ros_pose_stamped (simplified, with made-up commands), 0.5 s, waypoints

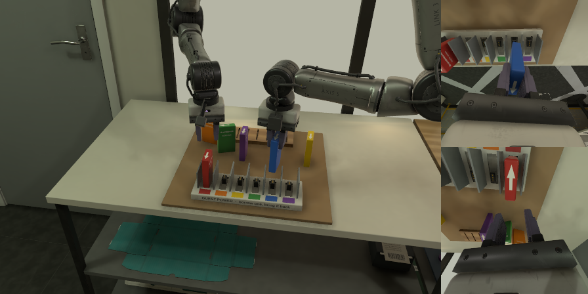R 175 -146 159, 0 0 -100, 64 -77 0, 37. L 133 49 182, 0 0 -100, -23 97 0, 19. Base. Camera 887 405 692, -69 -49 -54, -57 82 -1
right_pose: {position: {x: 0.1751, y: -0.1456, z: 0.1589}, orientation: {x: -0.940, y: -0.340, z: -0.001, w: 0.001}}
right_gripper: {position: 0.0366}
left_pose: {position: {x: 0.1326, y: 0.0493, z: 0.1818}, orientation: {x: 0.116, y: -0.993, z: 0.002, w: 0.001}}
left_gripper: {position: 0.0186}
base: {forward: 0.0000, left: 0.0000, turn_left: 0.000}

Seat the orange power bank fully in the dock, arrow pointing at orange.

right_pose: {position: {x: 0.0650, y: -0.2222, z: 0.1576}, orientation: {x: -0.766, y: -0.643, z: -0.002, w: 0.000}}
left_pose: {position: {x: 0.1407, y: 0.0523, z: 0.1361}, orientation: {x: 0.215, y: -0.977, z: 0.001, w: 0.000}}
left_gripper: {position: 0.0000}
base: {forward: 0.0000, left: 0.0001, turn_left: 0.000}
